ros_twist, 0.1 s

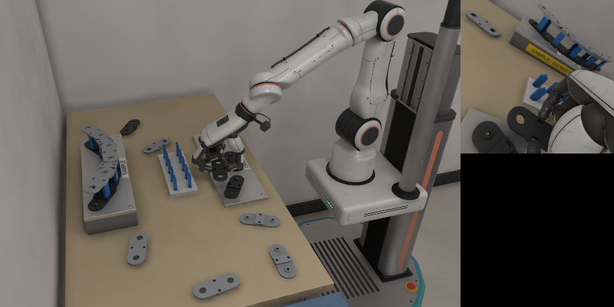R 554 60 48, 0 0 -100, 99 -17 0, 23, tips 24 36 154, 24 97 155, 9 64 89, -14 60 80, -31 60 72. Base. Camera 809 1116 828, -22 -81 -55, -96 27 0

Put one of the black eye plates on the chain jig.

twist: {linear: {x: -0.062, y: -0.155, z: 0.007}, angular: {x: 0.01, y: 0.09, z: 0.40}}
gripper: {position: 0.007}
thumb: {thumb_x: 0.000, thumb_y: 0.000, thumb_z: 0.000}
index: {index_x: 0.000, index_y: 0.000, index_z: 0.000}
middle: {middle_x: 0.000, middle_y: 0.000, middle_z: 0.000}
ring: {ring_x: 0.000, ring_y: 0.000, ring_z: 0.000}
little: {little_x: 0.000, little_y: 0.000, little_z: 0.000}
cmd_vel: {linear: {x: 0.000, y: 0.000}, angular: {z: 0.00}}
